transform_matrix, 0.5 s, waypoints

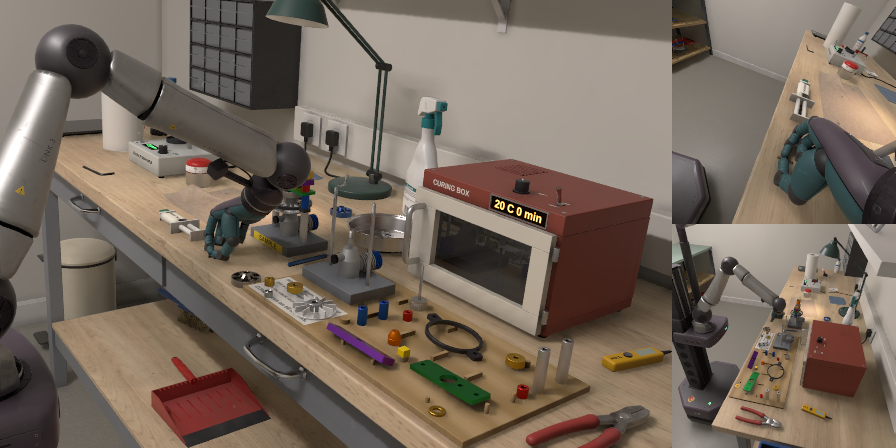R 477 146 -5, -31 4 -95, 10 99 0, 0, tips 18 37 106, 19 53 107, 7 44 63, -10 43 57, -22 41 51. Base. Camera -73 -907 456, 58 75 -31, 80 -59 7
matrix: -0.946 0.105 -0.307 0.477 0.099 0.994 0.036 0.146 0.309 0.003 -0.951 -0.005; gripper: 0.000; thumb: 0.018 0.037 0.106; index: 0.019 0.053 0.107; middle: 0.007 0.044 0.063; ring: -0.010 0.043 0.057; little: -0.022 0.041 0.051
base: 0.000 0.000 0.000

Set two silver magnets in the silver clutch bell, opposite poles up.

matrix: -0.946 0.105 -0.308 0.477 0.100 0.994 0.034 0.146 0.310 0.002 -0.951 -0.006; gripper: 0.016; thumb: 0.017 0.024 0.107; index: 0.017 0.065 0.107; middle: 0.006 0.043 0.074; ring: -0.010 0.040 0.065; little: -0.021 0.039 0.059
